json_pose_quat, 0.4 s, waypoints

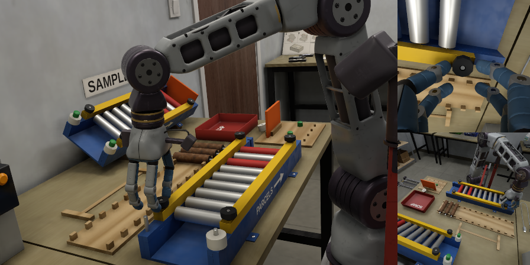R 645 329 91, 9 2 -100, -20 98 0, 34, tips 19 -25 147, 18 25 147, -18 24 147, -18 -24 147. Camera 205 887 434, 48 -83 -30, -88 -47 -10
{"arm": {"position": [0.645, 0.329, 0.091], "rotation": [0.046, -0.102, 0.994, 0.005], "gripper": 0.034, "thumb": [0.019, -0.025, 0.147], "index": [0.018, 0.025, 0.147], "middle": [-0.018, 0.024, 0.147], "ring": [-0.018, -0.024, 0.147]}}

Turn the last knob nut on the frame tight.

{"arm": {"position": [0.636, 0.340, 0.091], "rotation": [0.039, -0.530, 0.847, 0.024], "gripper": 0.033, "thumb": [0.019, -0.025, 0.146], "middle": [-0.018, 0.024, 0.146], "ring": [-0.018, -0.024, 0.146]}}
